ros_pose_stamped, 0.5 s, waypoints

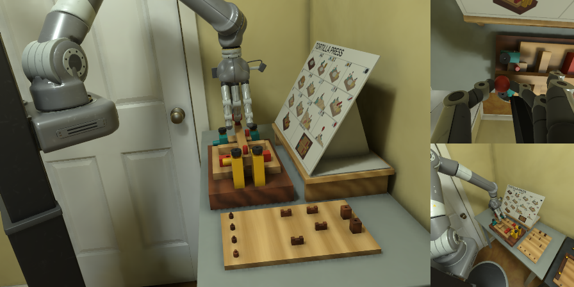R 524 -109 155, -1 1 -100, -56 -83 0, 26, tips 0 -26 175, 30 103 173, 0 23 177, -30 96 176. Base. Camera -100 -926 461, 51 78 -36, 81 -58 -11
pose: {position: {x: 0.5241, y: -0.1095, z: 0.1548}, orientation: {x: -0.956, y: 0.292, z: 0.007, w: 0.001}}
gripper: {position: 0.0260}
thumb: {thumb_x: 0.0000, thumb_y: -0.0264, thumb_z: 0.1752}
index: {index_x: 0.0303, index_y: 0.1029, index_z: 0.1734}
middle: {middle_x: 0.0000, middle_y: 0.0229, middle_z: 0.1774}
ring: {ring_x: -0.0303, ring_y: 0.0957, ring_z: 0.1755}
base: {forward: 0.0000, left: 0.0000, turn_left: 0.000}

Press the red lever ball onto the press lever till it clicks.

pose: {position: {x: 0.5241, y: -0.1095, z: 0.1428}, orientation: {x: -0.957, y: 0.291, z: 0.000, w: -0.002}}
gripper: {position: 0.0096}
thumb: {thumb_x: 0.0000, thumb_y: 0.0046, thumb_z: 0.1612}
index: {index_x: 0.0303, index_y: 0.1098, index_z: 0.1685}
middle: {middle_x: 0.0000, middle_y: -0.0211, middle_z: 0.1534}
ring: {ring_x: -0.0303, ring_y: 0.0955, ring_z: 0.1759}
